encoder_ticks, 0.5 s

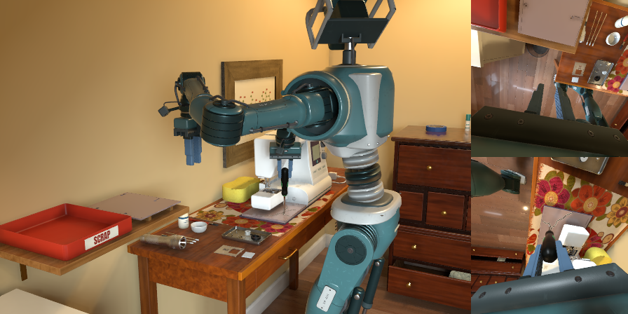R joints 74 42 -97 134 -116 100 158, 307 -173 950, 11 -24 -96, 90 43 0, 25. L joints 79 76 -66 123 95 -103 46, 357 328 1098, 0 0 -100, -1 -100 0, 23. Torso joints 471. Base. Camera -393 1389 1382, 49 -85 -21, -87 -50 -2
2895,2529,945,3577,726,3187,3844,25,2948,2917,1300,3445,3131,878,2572,23,471,0,0,2048

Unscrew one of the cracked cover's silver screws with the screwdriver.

2890,2530,941,3572,717,3182,3841,0,2948,2916,1300,3444,3131,878,2572,23,471,0,0,2048
